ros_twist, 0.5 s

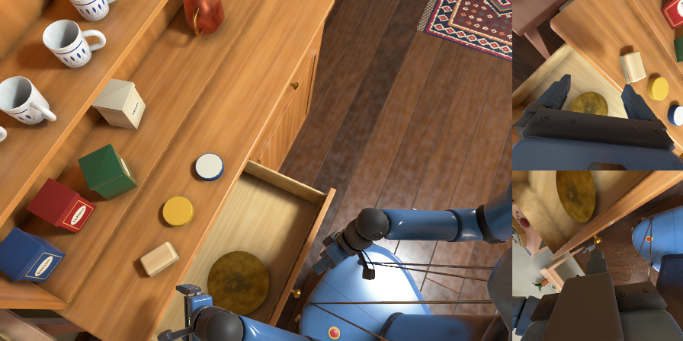R 295 67 889, 17 59 -79, -21 -76 -62, 0. L 500 363 991, 54 19 -82, 64 -73 25, 94. Camera 323 235 1950, 25 -26 -93, -79 -61 -4

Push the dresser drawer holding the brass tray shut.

right_twist: {linear: {x: 0.022, y: 0.003, z: -0.118}, angular: {x: 0.00, y: 0.00, z: -0.12}}
right_gripper: {position: 0.000}
left_twist: {linear: {x: 0.000, y: 0.000, z: 0.000}, angular: {x: 0.00, y: 0.00, z: 0.00}}
left_gripper: {position: 0.094}
